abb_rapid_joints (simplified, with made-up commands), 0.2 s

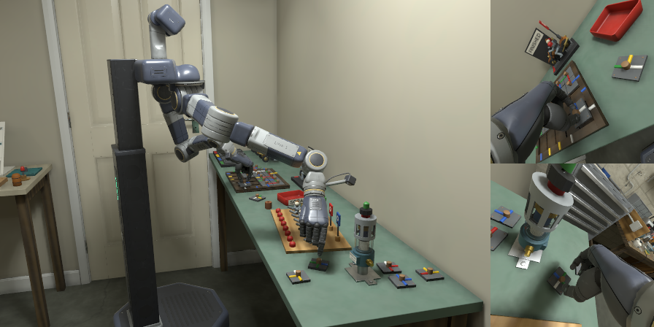R joints 84 79 -110 46 56 -69 99, 283 -763 59, -1 0 -100, -51 -86 0, 20, tips 15 22 124, 15 71 125, 7 43 74, -10 40 66, -21 40 59. L joints -6 20 -66 99 -22 -98 53, 361 -44 48, 6 23 -97, -99 17 -2, 1, tips 16 -36 125, 15 -61 125, 7 -45 64, -10 -42 57, -22 -41 52. Torso joints 613. Base. Camera -291 -1614 566, 38 89 -25, 92 -39 -2
T_ROB_R: MoveAbsJ [83.8,79.0,-110.1,46.5,55.8,-69.1,99.1], v10, fine, tool0;
T_ROB_R: g_MoveTo 20.1;
T_ROB_R: Set_thumb [15.1,22.1,124.3];
T_ROB_R: Set_index [15.3,71.4,125.2];
T_ROB_R: Set_middle [6.6,43.1,74.4];
T_ROB_R: Set_ring [-9.8,40.1,65.9];
T_ROB_R: Set_little [-21.1,39.5,59.1];
T_ROB_L: MoveAbsJ [-5.6,19.6,-66.1,99.0,-22.1,-98.0,52.6], v10, fine, tool0;
T_ROB_L: g_MoveTo 1.1;
T_ROB_L: Set_thumb [15.8,-36.5,124.7];
T_ROB_L: Set_index [15.5,-60.6,125.4];
T_ROB_L: Set_middle [6.9,-44.6,64.0];
T_ROB_L: Set_ring [-9.9,-42.2,57.4];
T_ROB_L: Set_little [-21.7,-41.4,51.7];
Set_torso [612.8];
Set_base [0.0,0.0,0.0];

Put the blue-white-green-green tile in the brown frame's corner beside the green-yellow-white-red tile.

T_ROB_R: MoveAbsJ [83.6,78.4,-110.3,46.0,55.5,-68.7,99.3], v40, fine, tool0;
T_ROB_R: g_MoveTo 15.9;
T_ROB_R: Set_thumb [15.1,27.1,124.3];
T_ROB_R: Set_index [15.3,67.4,125.2];
T_ROB_R: Set_middle [6.6,43.2,74.6];
T_ROB_R: Set_ring [-9.8,39.9,65.3];
T_ROB_R: Set_little [-20.9,39.5,59.2];
T_ROB_L: MoveAbsJ [-5.4,19.3,-66.9,98.7,-23.0,-97.7,51.9], v20, fine, tool0;
T_ROB_L: g_MoveTo 0.5;
T_ROB_L: Set_thumb [16.9,-44.5,122.5];
T_ROB_L: Set_index [16.5,-52.9,123.2];
T_ROB_L: Set_middle [6.9,-44.7,64.0];
T_ROB_L: Set_ring [-10.0,-42.4,57.4];
T_ROB_L: Set_little [-21.1,-40.6,52.2];
